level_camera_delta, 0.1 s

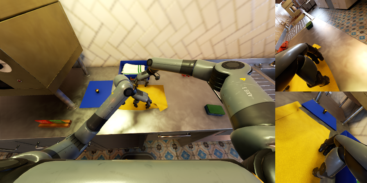R 30 549 502, 0 100 0, -100 0 8, 50, tips 17 14 124, 27 80 124, 6 80 124, -13 40 67. L 26 521 296, -1 100 -1, -100 -1 0, 49, tips 17 -14 124, 27 -80 124, 6 -80 125, -13 -41 67. Base. Head 0 52. Camera 1466, 0 78 62, 100 0 0

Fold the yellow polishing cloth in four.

R501504500499500499501t500500500m500502501r500500500 L498511517500500500501t500500500i500500500r500500500 B500500500
